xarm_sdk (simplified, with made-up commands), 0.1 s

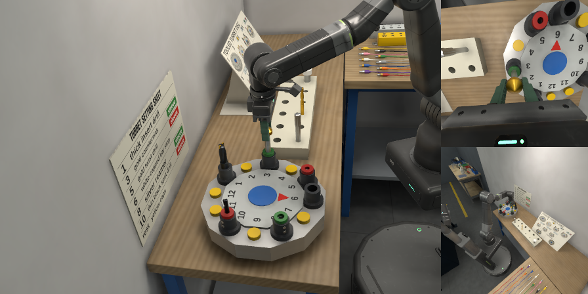R 591 -31 198, 0 0 -100, 38 92 0, 31. Base. Camera 780 919 895, -5 -80 -60, -98 16 -13
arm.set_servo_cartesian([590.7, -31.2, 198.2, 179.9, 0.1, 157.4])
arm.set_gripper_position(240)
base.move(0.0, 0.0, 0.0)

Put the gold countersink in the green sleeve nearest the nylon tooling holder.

arm.set_servo_cartesian([590.5, -31.2, 195.3, 179.7, 0.1, 157.4])
arm.set_gripper_position(125)
base.move(0.1, 0.1, 0.0)
